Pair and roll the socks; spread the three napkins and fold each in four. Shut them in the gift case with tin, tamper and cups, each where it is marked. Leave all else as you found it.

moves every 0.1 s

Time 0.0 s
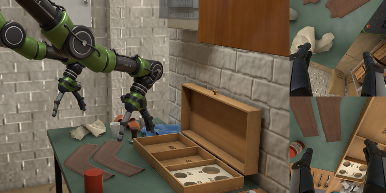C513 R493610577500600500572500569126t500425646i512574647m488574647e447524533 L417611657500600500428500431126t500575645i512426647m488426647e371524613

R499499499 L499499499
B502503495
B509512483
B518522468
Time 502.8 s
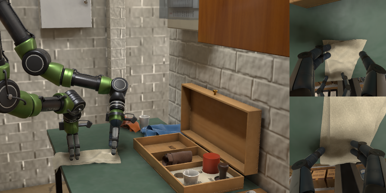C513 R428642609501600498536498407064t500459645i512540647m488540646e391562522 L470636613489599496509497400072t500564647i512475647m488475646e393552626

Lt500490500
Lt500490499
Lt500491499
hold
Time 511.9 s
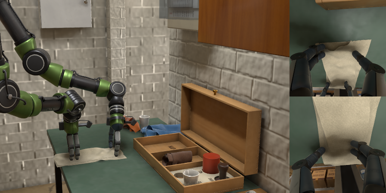C513 R428642609501600498536498407063t500459646i512540647m488540646e391562522 L470642622491600500521502402073t500550646i512461646m488460647e393552628

Lt500512500
hold
hold
Rt500499500
hold
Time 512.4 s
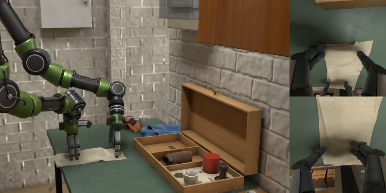C513 R428642609501600498536498407063t500459646i512540647m488540646e391562522 L470642622491600500521502402081t500560646i512462646m488460647e393552628

hold
R499494499 L499495499501500500500
R499488499 L498489499501500499500
R499482500 L499483499501500498500
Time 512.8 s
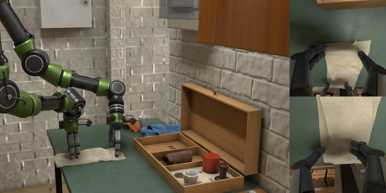C513 R428640609501600498536498407064t500459646i512540647m488540646e391562522 L470640622492600500522502402084t500562646i512461646m488460647e392553628

R500480500501499500500 L498480500
R501480499501498499500 L498480501501501497500
R503481498502497497500 L498480502501503495500
R507481495502496494500 L497480505502505492500
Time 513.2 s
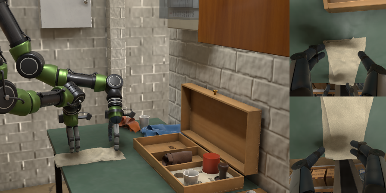C513 R429634609503600500538499407064t500458646i512540647m488540646e390562520 L470634622496600502520502402084t500562646i512461646m488460647e387555627

R511481493503494491500 L497479509503506490500
R516481489504493489500 L495479512505507488500
R520480487504491487500 L495478515506508486500
R524481485504490485500 L494479517507509485500
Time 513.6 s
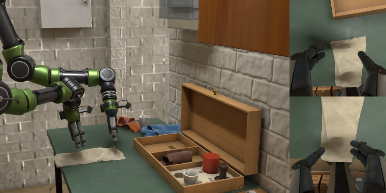C513 R435627605516599505546497411064t500458646i512540647m488540646e387562516 L469627626511599507512505401084t500562646i512461646m488460647e377558627

R527481484504490484500 L494479519507510484500
R528482483503489483500 L493480520509512483500
R529482483503487482500 L493481520510513483500
R528484483501486482500 L493482519511514484500
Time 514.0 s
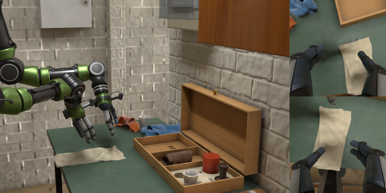C513 R445621600533593512556491418064t500458646i512540647m488540646e383562511 L468620633532594513500514401084t500562646i512461646m488460647e367561626

R527485484500485481500 L493484519512514485500
R524486486499484482500 L493486517513515486500
R523487488497484482500 L493487515514516487500
R521488489495484484500 L493488513514516490500
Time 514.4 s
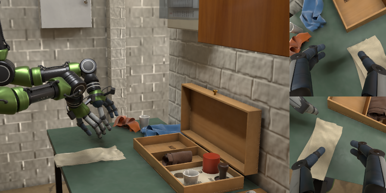C513 R454616595549585519567477430064t500458646i512540647m488540646e380561509 L466615639549585519486530406084t500562646i512461646m488460647e358562624

R520489490494483485500 L493489512514517493500
R520490490492483487500 L493490511514517496500
R521490491490483490500 L493490511514517499500
R521489491489483492500 L492491512513516501500
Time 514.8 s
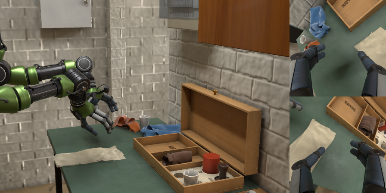C513 R462613592557579522575460447064t500458646i512540647m488540646e380561510 L464612643557579522469545416084t500562646i512461646m488460647e354562624

R522489492488483493500 L492491512513516503500
R521490492488484494500 L492491512512516504500
R521490492488484495500 L492491511512515504500
R520490492488485495500 L492491510512515504500
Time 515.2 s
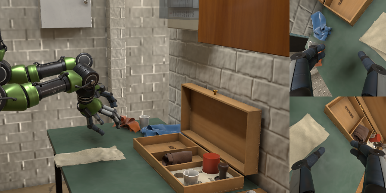C513 R469609590558578523580449469064t500458646i512540647m488540646e385562515 L462609648558578522453555431084t500562646i512461646m488460647e354562624

R519490492488485495500 L492492509512515504500
R517492493488484495500 L493492508512515504500
R516492494488484495500 L493493508512515504500
R514493494488484495500 L493494507512516505500
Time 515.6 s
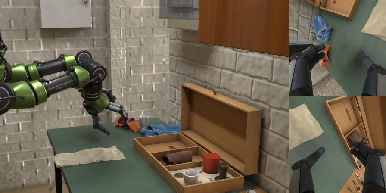C513 R475607587558578523581442492064t500458646i512540647m488540646e389562519 L459606651559578522439561449084t500562646i512461646m488460647e355562624

R513494495487484495500 L493495505512516505500
R510495496487484495500 L494495504512516505500
R508496497487483495500 L494496503513516504500
R504497498487483495500 L495498502513516504500
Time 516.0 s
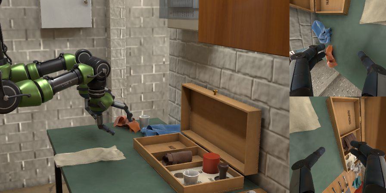C513 R479605586558578523577438517064t500458646i512540647m488540646e393562522 L458605652559578522428563471084t500562646i512461646m488460647e354562624

R502498498487483495500 L495499500513517505500
R500498499486483495500 L496499499513517505500
R500499499486482494500 L496499498513517505500
R499499499486482494500 L496499498514517505500
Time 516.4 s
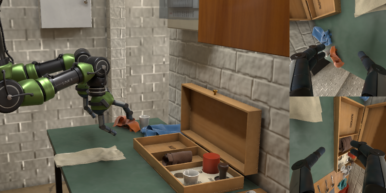C513 R479605586559578522566438542064t500458646i512540647m488540646e394562524 L456605652559578522421561495084t500562646i512461646m488460647e354562623

R498500499486482494500 L496499498514518505500
R497500499486482495500 L496499499514518505500
R497500499486482495500 L497499498514518505500
R498499499486481494500 L497499499514518505500
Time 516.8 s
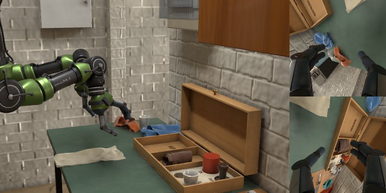C513 R479605586559578522551443564064t500458646i512540647m488540646e394562524 L455605652559578522419555522084t500562646i512461646m488460647e352562623

R498499499487482494500 L497500498513517505500
R498500499491487496500 L497500499509512503500
hold
R499499499498498499500
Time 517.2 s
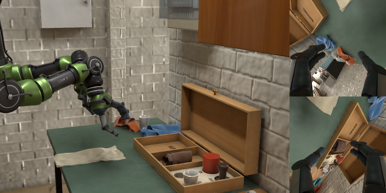C513 R479605586559578523539448576064t500458646i512540647m488540646e394562524 L455605651559578522422549538084t500562646i512461646m488460647e350562622

R499499499 L499499499
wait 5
R499499499
hold
hold
R498499499495494498500t500508500i500492500m500492500 L498499499505506502500t500493500i500508500m500508500
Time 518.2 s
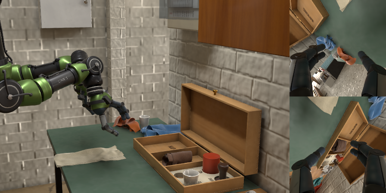C513 R479605585559578523539448576064t500458646i512540647m488540646e394562524 L455605651559578522422549538084t500562646i512461646m488460647e350562622

R497499499491488497500t500512500i500488500m500488500 L497499499510512504500t500489500i500511500m500512500
R496500499487483495500t500505500i500497500m500497500 L496500498513517505500t500489500
R496500499486481494500t500507499i500494499m500494500 L496500498514518505500t500489500i500505500m500505500
R496499499486481494500t500503500i500496500 L495499498514519505500t500489500i500503500m500502500
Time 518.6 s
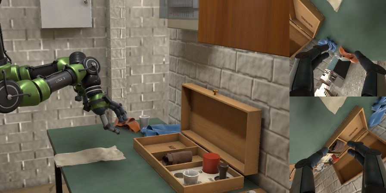C513 R478605585559578523523457587048t500467645i512532647m488533646e393562523 L454605651559578522427539556062t500550646i512471647m488471647e348562622

R496499498486481494500t500508499i500494499m500494499 L495499498514519505500t500489500m500501500
R496499498486481494500t500515496i500488497m500488497 L495499498514519505500t500489500i500501500
R496500498485481494500t500503500i500497500m500497500 L495500498514518505500t500489500
R495500499485481494500t500496501i500502501m500502501 L494500498515518505500
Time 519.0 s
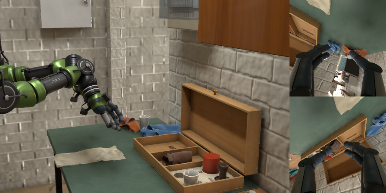C513 R477605585559578523500472596027t500479643i512523645m488523645e391562521 L453605651559578522440525576048t500537646i512472647m488472647e344562622

R495499498485481494500 L494500498515518505500t500495499i500505499m500505499
R495499498486481494500m500503501 L494499498514518505500t500497500i500501500m500501500
R495499498486481494500 L494499498514518505500t500494498i500503499m500503499
R495500498486482494500 L494499497514518505500t500488497i500506498m500506498
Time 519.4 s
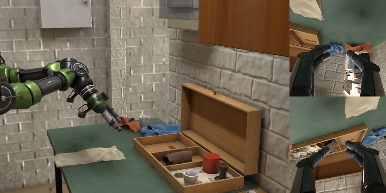C513 R475605584559578523476490597039t500471645i512527647m488528647e389562518 L451605650559578522457507590040t500531645i512474646m488474646e339562623

R495500498486482494500 L494500496514518505500t500498500i500498500m500498500
R494501498486482494500 L493501496514518504500
R492501498487482494500 L492501495513517504500
R490502499487482494500 L491502493513517504500
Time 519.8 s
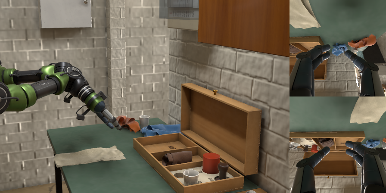C513 R474605584559577522456507590040t500471645i512528647m488528647e386562514 L449605649559578522477490597038t500528645i512473646m488473646e334561623

R488503499487482495500 L490502492513517504500
R487504500487482495500 L489504491513517504500
R485505500487483495500 L489505490513517505500
R484506500487483494500 L489506489513517504500
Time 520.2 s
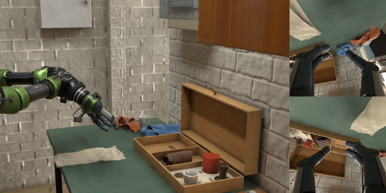C513 R470606584559578523440523576040t500471645i512528647m488528647e384562510 L446606646559577522497475597039t500529645i512473646m488472646e328560625

R483506501487483494500 L489506488513517504500
R483507501488483494500 L489507488513516504500
R483507502488484495500 L488507487512516504500
R483507502488484495500 L489507487512515504500
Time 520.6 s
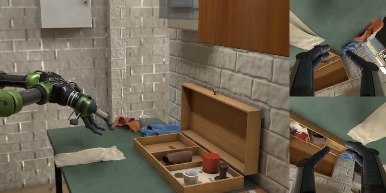C513 R464609584560577523428538559040t500471645i512528647m488528647e383561504 L442609642559577523517461590039t500529645i512473646m488472646e322558627

R483507503488484495500 L489507486512515504500
R483508503489485495500 L491507487512515504500
R484507504489485495500 L491508487511515503500
R485507504490485495500 L492507487511514503500
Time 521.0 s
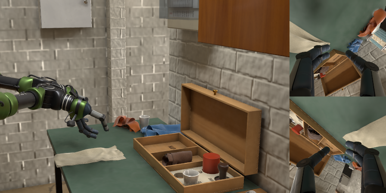C513 R459611586560577523422549539040t500471645i512528647m488528647e383560500 L439611638560577523534450580039t500529645i512473646m488472646e318556630

R487507504490485494500 L493507487511514502500
R488506504490486494500 L494506488511513502500
R489506505491487494500 L495506489511513502500
R489506506491487494500 L497505489510513501500
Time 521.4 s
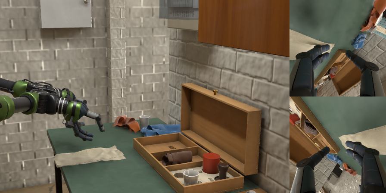C513 R455613587561575524421558519040t500471645i512528647m488528647e383560497 L437614634561575524547441566039t500529645i512473646m488472646e316555633

R490506506492488493500 L497506488510513500500
R490506507492488493500 L497506488510512500500
R490506507493488493500 L497506487510511500500
R490505508493489493500 L498505487510510499500
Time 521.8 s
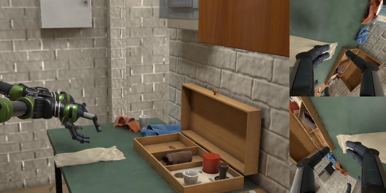C513 R451615590564573525424566502040t500471645i512528647m488528647e384559496 L436616630564573524555434551039t500529645i512473646m488472646e315555635

R490506508493489493500 L499506487509510499500
R491505510494490493500 L500506487509510499500
R491506510494491493500 L500506487509509499500
R491505510495492493500 L500505486508509498500
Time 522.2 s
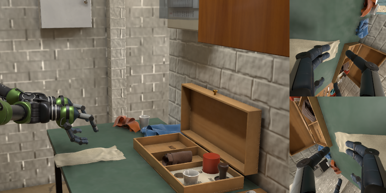C513 R448617593567569527431571489040t500471645i512528647m488528647e386559497 L436618625568570524560429537039t500529645i512473646m488472646e317555638

R491506510496492493500 L501505486508508498500
R492505511496493494500 L502505486507507498500
R493505511496493494500 L502505486507506498500
R495503508 L501503490
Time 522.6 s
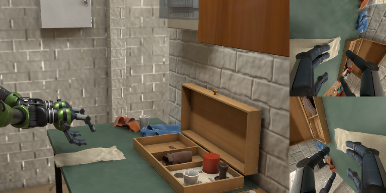C513 R446619597570566530438575479040t500471645i512528647m488528647e387560499 L437619621571566524561425525039t500529645i512473646m488472646e319556639

L500502494502502499500
R498501501 L500500498
hold
hold
hold
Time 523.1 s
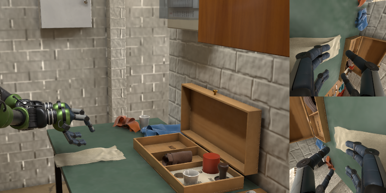C513 R445620598570565530440576477040t500471645i512528647m488528647e388560499 L437620620572565524560424523039t500529645i512473646m488472646e320556640

hold
hold
R501500500 L500501500
hold
hold
L500500500
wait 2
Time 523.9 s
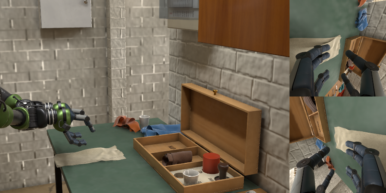C513 R445620598570565530440576477040t500471645i512528647m488528647e387560499 L437620620572565524560424523039t500529645i512473646m488472646e320556639

B499500500
B491500500
B477501500
B463502500
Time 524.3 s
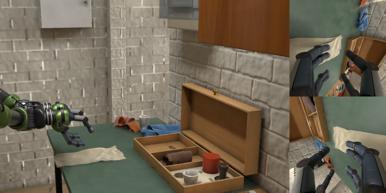C513 R443621597570565530439576477040t500471645i512528647m488528647e383560498 L435621619572565524561424523039t500529645i512473646m488472646e316556638

R494497497 B452503499
B445503499
B445503499
B452502500
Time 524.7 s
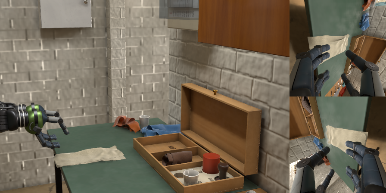C513 R418619589570564530440577477040t500471645i512528647m488528647e361560491 L410620611573564524560424523039t500529645i512473646m488472646e295556632

B464502500
B479501500
hold
hold
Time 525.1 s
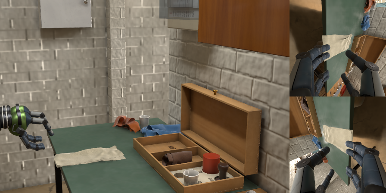C513 R409620586570564530440577477040t500471645i512528647m488528647e351560488 L401620608573564524560424523039t500529645i512473646m488472646e285556627

hold
hold
hold
hold
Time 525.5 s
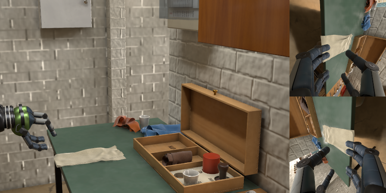C513 R410620586570565530439576477040t500471645i512528647m488528647e352560488 L402620608572565524561424523039t500529645i512473646m488472646e285556628

hold
hold
hold
hold
